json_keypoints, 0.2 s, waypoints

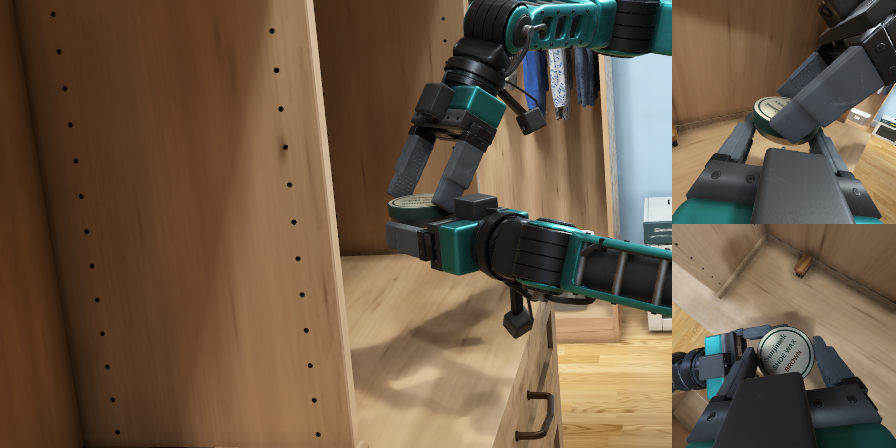R 546 203 184, 40 40 -82, 71 -71 0, 80. L 545 204 145, 71 -71 -1, -71 -71 0, 74. Camera 290 1395 416, 28 -94 -21, -96 -27 -10
{"right": {"points": [497.9, 154.4, 282.8, 510.6, 237.9, 184.0, 581.4, 167.3, 184.0]}, "left": {"points": [460.0, 288.6, 145.4, 511.5, 170.5, 144.7, 578.0, 236.9, 144.7]}}

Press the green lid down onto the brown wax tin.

{"right": {"points": [498.2, 154.2, 272.7, 517.7, 230.3, 173.6, 574.3, 173.8, 173.6]}, "left": {"points": [460.1, 288.5, 147.5, 516.6, 175.3, 147.7, 573.2, 231.8, 147.7]}}
